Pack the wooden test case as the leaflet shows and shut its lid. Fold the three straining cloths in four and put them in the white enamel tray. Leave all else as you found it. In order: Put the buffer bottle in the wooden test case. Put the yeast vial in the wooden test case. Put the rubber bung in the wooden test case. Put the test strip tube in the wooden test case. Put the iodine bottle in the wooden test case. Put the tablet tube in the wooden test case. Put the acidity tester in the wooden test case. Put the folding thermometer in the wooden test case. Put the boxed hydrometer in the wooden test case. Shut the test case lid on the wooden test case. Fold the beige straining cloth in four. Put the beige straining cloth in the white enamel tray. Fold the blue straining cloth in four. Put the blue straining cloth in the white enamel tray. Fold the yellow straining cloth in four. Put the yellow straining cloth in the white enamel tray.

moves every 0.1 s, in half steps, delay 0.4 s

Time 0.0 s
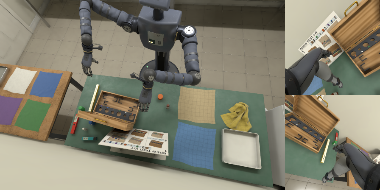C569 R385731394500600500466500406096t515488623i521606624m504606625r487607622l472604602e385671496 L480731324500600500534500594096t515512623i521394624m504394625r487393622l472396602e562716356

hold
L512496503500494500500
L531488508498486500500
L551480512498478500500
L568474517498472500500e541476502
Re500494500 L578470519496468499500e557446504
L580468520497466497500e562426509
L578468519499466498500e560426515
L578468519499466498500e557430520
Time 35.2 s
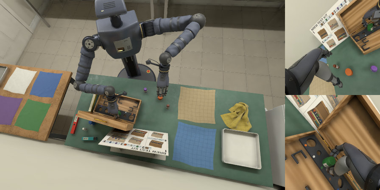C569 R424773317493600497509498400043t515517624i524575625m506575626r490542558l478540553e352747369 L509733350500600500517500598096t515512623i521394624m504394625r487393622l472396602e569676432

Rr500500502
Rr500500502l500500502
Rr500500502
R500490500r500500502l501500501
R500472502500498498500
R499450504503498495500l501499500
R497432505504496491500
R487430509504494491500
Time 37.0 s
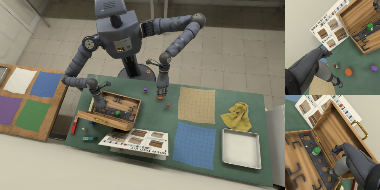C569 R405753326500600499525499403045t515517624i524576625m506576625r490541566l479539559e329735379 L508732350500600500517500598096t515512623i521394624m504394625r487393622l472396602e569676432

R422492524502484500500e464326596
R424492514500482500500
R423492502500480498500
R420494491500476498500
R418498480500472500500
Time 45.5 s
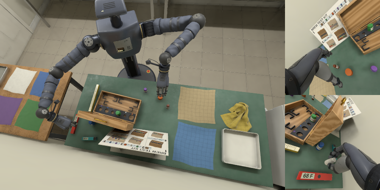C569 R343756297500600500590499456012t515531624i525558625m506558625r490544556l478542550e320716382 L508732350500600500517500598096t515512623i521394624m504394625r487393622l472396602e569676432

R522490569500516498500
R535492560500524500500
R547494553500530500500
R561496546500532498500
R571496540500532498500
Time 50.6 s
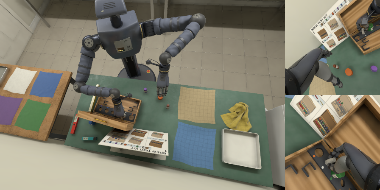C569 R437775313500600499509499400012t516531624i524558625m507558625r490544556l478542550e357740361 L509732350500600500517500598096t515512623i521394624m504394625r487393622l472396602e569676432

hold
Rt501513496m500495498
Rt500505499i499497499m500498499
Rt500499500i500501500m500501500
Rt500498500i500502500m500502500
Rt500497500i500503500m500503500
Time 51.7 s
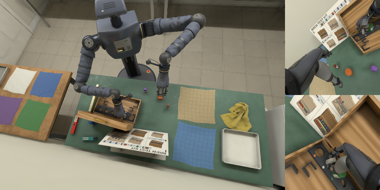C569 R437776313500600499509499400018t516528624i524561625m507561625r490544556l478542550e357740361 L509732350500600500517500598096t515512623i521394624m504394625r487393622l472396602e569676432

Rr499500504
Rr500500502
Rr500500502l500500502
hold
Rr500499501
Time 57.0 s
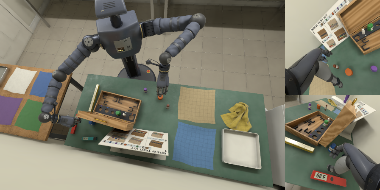C569 R346766305506598520596500471029t515525624i524569625m507568625r490540566l479539560e326720376 L508732350500600500517500598096t515512623i523395624m505394625r487428618l473417609e569676432

Lt500498501i500504501m500502500r500501495l501499495
L502512500500506500500t500489501i500514501m500511500
L502528500500512500500t500489501i501514501m500512500
L502546500500520500500t500487500i501511500m500512500
L504558501500526500500t500495500i500504500m500505500
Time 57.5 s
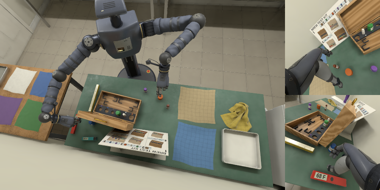C569 R346766305506598520596500471029t515525624i524569625m507568625r490540566l479539560e326720376 L508732350500600500517500598096t515512623i523395624m506394625r490460571l478462562e569676432

L504564501500528500500t500494500i500503500m500505500
L504564501500528502500t500495500i500501500m500501500
L504564501500528502500t500487500i500504500m500505500r500499498l500500499e503524495
L501562502500528500500t500497500i500501500m500501500r500499500l500500501
L502548500500524500500t500503500i500499500m500502500l500500501
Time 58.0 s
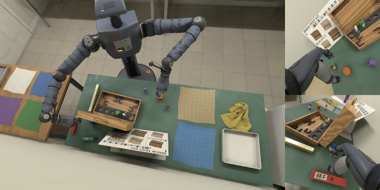C569 R346766304506598520596500471029t515525624i524569625m507568625r490540566l479539560e326720376 L509744350501600500534500594072t515497624i524411626m506408625r490460566l479461559e571681431

L502534500500516500500r500500501
L502518500i500499500
L500506502500502500500
hold
hold
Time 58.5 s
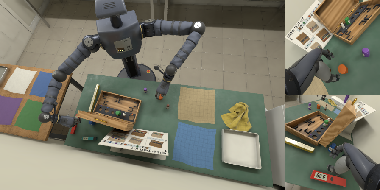C569 R346766304506598520596500471029t515525624i524569625m507568625r490540566l479539560e326720376 L510759350500600500556500583065t515492624i524413626m506412625r490459566l479461560e572688430

L500508500t500497500i500501500m501502500
L500520500t500495500
L500532500t501484499i499507500m500508499r500500498l500500498
L500538500t500497500i500501500m500502500r500501500l501500500
L500542500t499504500i500501500r500500501
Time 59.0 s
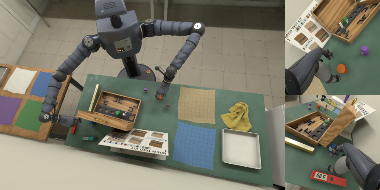C569 R346766305506598520596500471029t515525624i524569625m507568625r490540566l479539560e326720376 L510761350500600500558500582066t515494624i524412626m506413625r490460566l479461560e572690429

L500542498r500500501l500500501
L500542498
L500540500t500501500m500499500e501528494
L498530500
L500520500
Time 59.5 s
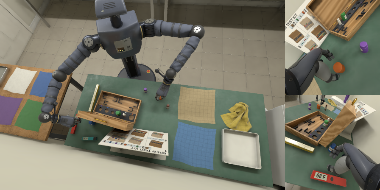C569 R346766304506598520596500471029t515525624i524569625m507568625r490540566l479539560e326720376 L510771350500600500558500582058t515489624i524416626m506416625r490460566l479461560e572693427

hold
hold
hold
Lt500495500i500504500m500505500
hold
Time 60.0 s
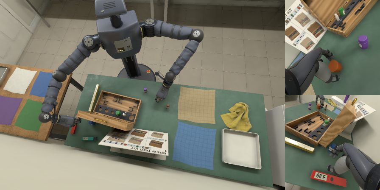C569 R346766304506598520596500471029t515525624i524569625m507568625r490540566l479539560e326720376 L510779350500600500558500582060t515491624i524416626m507415625r490460566l479461560e571698425

Lt500495500i500504500m500505500
L500500500t500496500i500505500m500505500
Lt500496500i500505500m500505500
Lt500496500i500505500m500505500
Lt500496500i500506500m500505500
Lt500496500i500506500m500505500
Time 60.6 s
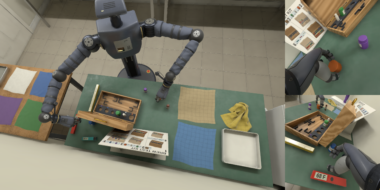C569 R346766305506598520596500471029t515525624i524569625m507568625r490540566l479539560e326720376 L510779350500600500558500582051t515486624i524419626m506420625r490460566l479461560e571698425

Lt500499500i500506500m500502500
Lt500497499i500502499
Lt501490499i500504499m500504499r500500498l500500498
Lt501483497i499506498m500507498r500500497l501500497
Lt501482496i499508498m500508497r500500497
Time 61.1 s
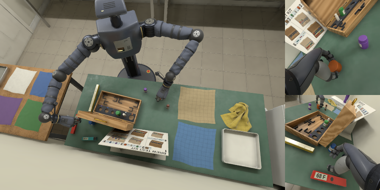C569 R346766304506598520596500471029t515525624i524569625m507568625r490540566l479539560e326720376 L510779350500600500558500582039t515482624i524428626m506427626r490460566l479461560e571698425

Lt501482496i499510498m499510497r500500497l501499497
Lr500500497
Lr500500497l500500498
Lr500500497l500500498
hold
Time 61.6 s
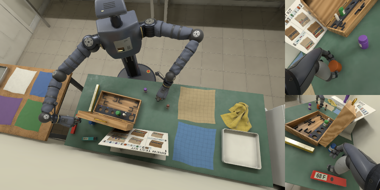C569 R346766304506598520596500471029t515525624i524569625m507568625r490540566l479539560e326720376 L510779350500600500558500582035t515479624i524429625m507429625r490460564l479461557e571698425

Lr500499497l500499498
L500490500t501485497i499508498m500507498l500499498
L500472500t501486497
L498454500t501487497r499499499l500499499
L496438499t501487498i499507499m500506498l500499499
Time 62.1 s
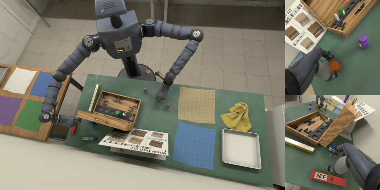C569 R346766304506598520596500471029t515525624i524569625m507568625r490540566l479539560e326720376 L510779350500600500558500582034t515479624i524430625m506430625r490460559l479460553e571698425

L487440493498502500500t501487498i499506499r500499499
L475452484500506500500t500488498r500498499
L461468474500512500500e480478462
L447482464500514500500
L438492460500516500500
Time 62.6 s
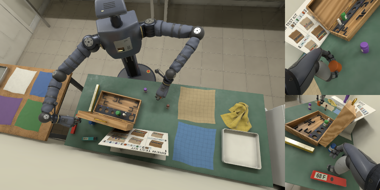C569 R346766305506598520596500471029t515525624i524569625m507568625r490540566l479539560e326720376 L509768349500600500558500582035t515480624i524430625m506430625r490459557l478458551e572695427

L436496460500516500500
L438494458500516500500
L438494460500516500500e455500440
L436494460498516500500e454502443
L436496460498516500500e452510445
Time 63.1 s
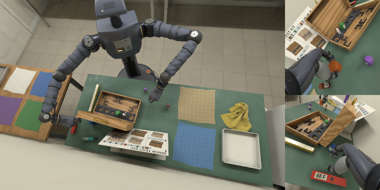C569 R346766304506598520596500471029t515525624i524569625m507568625r490540566l479539560e326720376 L495762341500600500567500574035t515480624i524430625m506430625r490457556l478458551e566691415

L438496458500516502500e451512449
L438494458500516502500
L438494458500516500500
L438494460498516500500
L438494460498514500500
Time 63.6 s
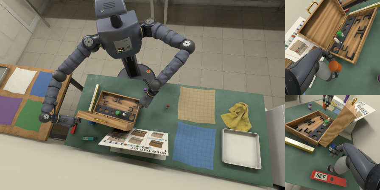C569 R346766304506598520596500471029t515525624i524569625m507568625r490540566l479539560e326720376 L478761329501600500578500562035t515480624i524430625m506430625r490457556l478458551e553692399

L438496460500514500500e435516462
L444504461500514500500e434516465
L453518466498512500500
L465532473498508501500
L480544483
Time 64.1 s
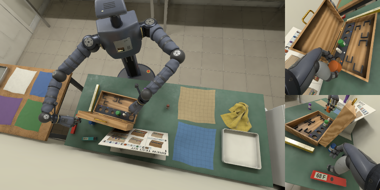C569 R346766304506598520596500471029t515525624i524569625m507568625r490540566l479539560e326720376 L460759318500600500587500550035t515480624i524430625m506430625r490457556l478458551e537697386

L490544489500500500500
L496536493
L497524495
hold
hold
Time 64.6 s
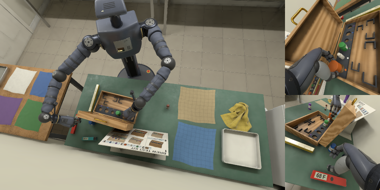C569 R346766304506598520596500471029t515525624i524569625m507568625r490540566l479539560e326720376 L450767310500600500590500543035t515480624i524430625m506430625r490457556l478458551e523705379

hold
hold
hold
L502502500
L502504500
L502506500
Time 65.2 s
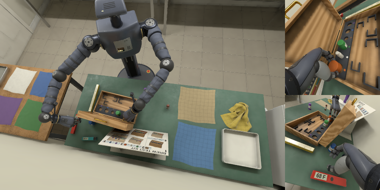C569 R346766304506598520596500471029t515525624i524569625m507568625r490540566l479539560e326720376 L449772309500600500590500543035t515480624i524430625m506430625r490457556l478458551e521709378

L500506500
L500506502
L500506502
L500506500
L500506500
L500504500
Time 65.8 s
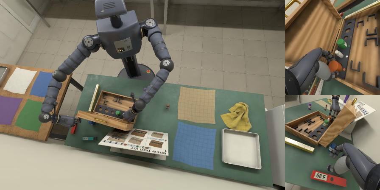C569 R346766304506598520596500471029t515525624i524569625m507568625r490540566l479539560e326720376 L450773309500600500590500543035t515480624i524430625m506430625r490457556l478458551e521710378

L500504500
L500506502
L502506500
L502506500
L500504500
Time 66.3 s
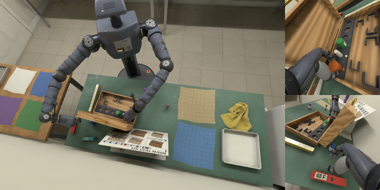C569 R346766304506598520596500471029t515525624i524569625m507568625r490540566l479539560e326720376 L450775309500600500590500543035t515480624i524430625m506430625r490457556l478458551e520711378

L500504500
L500506500m500505499
hold
hold
hold
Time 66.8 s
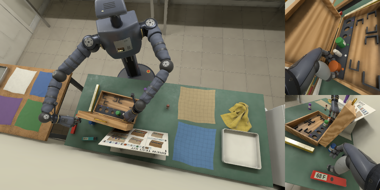C569 R346766304506598520596500471029t515525624i524569625m507568625r490540566l479539560e326720376 L450776309500600500590500543035t515480624i524430625m506430625r490457556l478458551e520712378

Lt500494499i500503499m500503499
Lt501500500i500501500m500501500
Lt500502500i500498500m500499500
Lt500502500i500497500m500497500
Lt500503500i500496500m500496500
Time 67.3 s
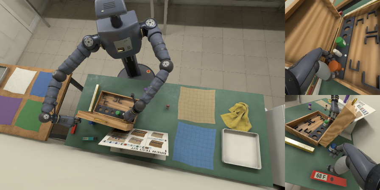C569 R346766305506598520596500471029t515525624i524569625m507568625r490540566l479539560e326720376 L450777309500600500590500543035t515480624i524430625m506429625r490457556l478458551e520712378

hold
Lt500501500i500497500m500497500r500501502l500501501
Lt500499500r500502504l501502503
Lr500503505l501502506
Lr500501506l500500504
Ll500501502
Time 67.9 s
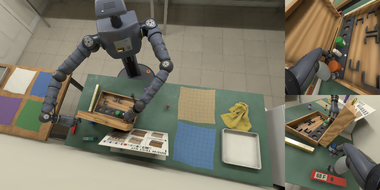C569 R346766304506598520596500471029t515525624i524569625m507568625r490540566l479539560e326720376 L450777309500600500590500543044t515484624i524426625m506425625r490457556l478458551e520712378

Lr500499503l500500502
Lr500500502
Lr500500502
Ll500500501
R502500500t500492500i500508500m499508500 L500490500e499488498
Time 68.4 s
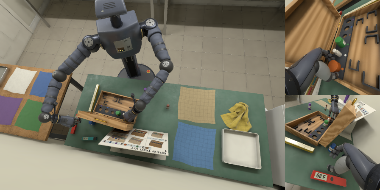C569 R346766304506598520596500471029t515525624i524569625m507568625r490540566l479539560e326720376 L450777309500600500590500543045t515483624i524424625m506423625r490459563l478460556e520712378

R507500498t500488500i500512500m499512500 L500472500e504476501
R513500497 L501454502r500501500l501500501e510470502
R517500496m500505500 L505438503e514466503
R520500495 L517440506500496500500l501501501e523464508
R520500493 L536454511500490500500e541466516
R522502495 L555472520502484500500e556470524
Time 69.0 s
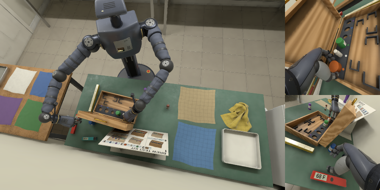C569 R346766304506598520596500471042t515519625i524576626m506575625r490540566l479539560e326720376 L450774309500600500590500543045t515483624i524424625m506423625r490459566l478460559e520710378

R522500495 L567482522502482500500e566470535
R520498495 L572486524500480502500e565468537
R520500495 L572488526500480500500e562472540
R522500495 L572488526500480500500
R520502495 L572490524500480500500
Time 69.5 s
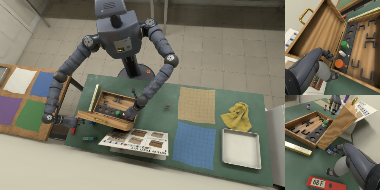C569 R352767303506598520596500471052t515513624i524580625m506580625r490540566l479539560e327721374 L457761312500600500587500550045t515483624i524424625m506423625r490460566l479461560e529701382

R520502495 L573494522502482500500
R520500493 L573496520502482500500e545488542
R520500493 L576498519500484498500e541484543
R520502495 L574500518500484498500
R520502495 L574506518500486500500
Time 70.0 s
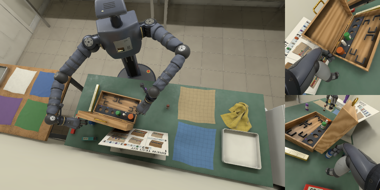C569 R357767301506598520596500471052t515513624i524580625m506580625r490540566l479539560e329722373 L477758318500600499576501565045t515483624i524424625m506423625r490460566l479461560e547694393

R520500495 L575506514500486500500
R522500495 L577508515502486500500
R522500495 L577508515502486500500e529504540
R518502494 L571508513500486500500e525500539
R516502496 L561506511499486498500e521502534
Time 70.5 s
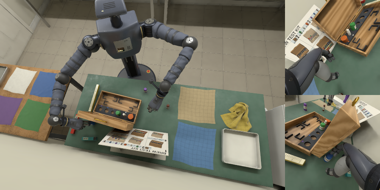C569 R363767299506598520596500471052t515513624i524580625m506580625r490540566l479539560e331722371 L498758324500600499564501576045t515483624i524424625m506423625r490460566l479461560e559692405

R514502495 L551506510500490498500e516506527
R511500497 L539504508502494500500e511500521
R507500498 L526502504500496500500e507498514
L510500502e503502505
L500500500500498500500
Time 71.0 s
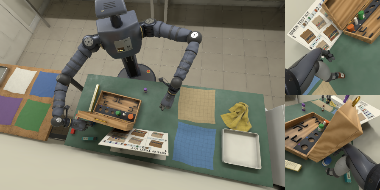C569 R368768298506598520596500471052t515513624i524580625m506580625r490540566l479539560e333723369 L518760327500600499553501585045t515483624i524424625m506423625r490460566l479461560e567694416

hold
L500500500
hold
hold
R500504502 L500508502t500497500i500501500m500502500
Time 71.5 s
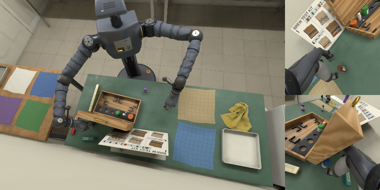C569 R370767297506598520596500471052t515513624i524580625m506580625r490540566l479539560e334723369 L524760328500600500550500587045t515483624i524424625m506423625r490460566l479461560e568694419

R500510502 L500516502t501493499i500504499m500504499r500499499l500500498
R501516502500498500500 L500524500t500498500i500501500m500501500r500499500l500499500
R501518504 L500530500t500495499i500503500m500503499r500500499l500500499
R501520504 L500532500t500502500i500500501m500500501r500500501l500500501
R501520504 L500532500
R501520504 L498532500i500499500m500499500
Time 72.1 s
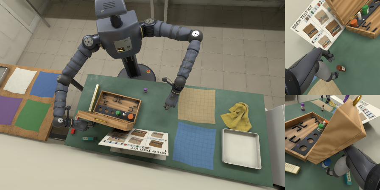C569 R370769297506598520596500471052t515513624i524580625m506580625r490540566l479539560e334724369 L524762329500600500550500587040t515480624i524425625m506425625r490460566l479461559e568695419

R501520502 L498532500
R501518502 L500528500
R500516502 L500524500500502500500e497504495
R500512502 L500518502
R500508502 L500512500
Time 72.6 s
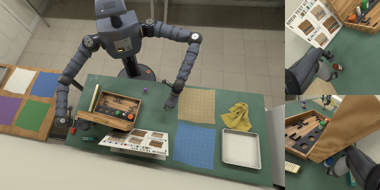C569 R370774298506598520596500472052t515513624i524580625m506580625r490540566l479539560e334726370 L523771329500600500550500587039t515480624i524426626m506426626r490460566l479461560e568699418

L500508500
hold
hold
hold
Rt500507500i500495500m500495500 Lt500496500i500505500m500504500
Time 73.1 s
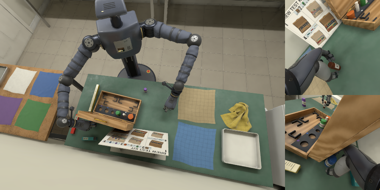C569 R370778299506598520596500472052t515513624i524580625m506580625r490540566l479539560e334728370 L523777328500600500551500586039t515480624i524426625m506426625r490460566l479461560e567701416

hold
Rt500506500i500495500m500495500 Lt500496500i500505500m500504500
Rt500504500i500495500m500495500 Lt500497500i500505500m500504500
Rt500504500i500495500m500495500 Lt500497500i500505500m500504500
Rt500504500i500495500m500495500 Lt500497500i500505500m500504500
Rt500504500i500494500m500495500 Lt500497500i500505500m500504500
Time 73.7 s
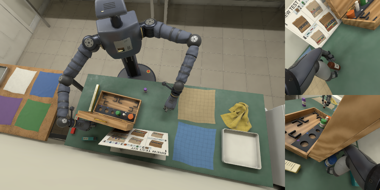C569 R370778299506598520596500472042t515519625i524576626m506576625r490540566l479539560e334728370 L523778328500600500551500586032t515477624i524430625m506429625r490460566l479461560e567701416

Rt500504500i500494500m500495500 Lt500497500i500505500m500504500
Rt500505500i500494500m500495500 Lt500497500i500506500m500504500
Rt500500499i500500499m500495500 Lt500501500i500504500m500504500
Rt500505499i500497499m500499499 Li500500499m500505500
Rt501512497i499495498m500498498r500500498l500501498 Lt500494499i499503499m500501499r500500499
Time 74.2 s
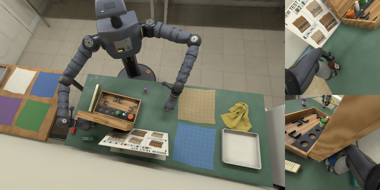C569 R370778299506598520596500472029t515524625i524568626m506568625r490540566l479539560e334728370 L523778328500600500551500586021t515473624i524438626m506436625r490460566l479461560e567701416

Rt501515497i499493499m500496498r500500497l501500497 Lt501487497i499505498m500502498r500500497l500500498
Rr500500497l501500497 Ll501500497
Rr500500497l501501497 Lt501490498i499506498r500500497
Ri499492498m500494498r500500497l501500498 Li499507498m500504499r500500497l501499497
Rr500500497l500500498 Lr500500497
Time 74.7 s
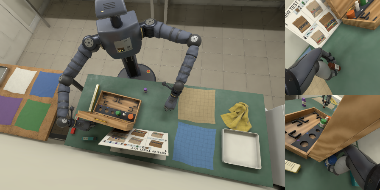C569 R370778299506598520596500472026t515526624i524567625m506566625r490540564l479539559e334728370 L523777328500600500551500586018t515473624i524441625m506439625r490460566l479461560e567701416

Rt502513497r500500497l500500498 Lt501490497r500500497l500500498
Rt502514497l500500498 Lt501489497r500500497l500500498
Rr500501498l500501498 Ll500500498
Rt502514496l500501498 Lm499504498r500499498l500499498
R498492500e499488498 Lt501488497i498507498m499505498l500499498
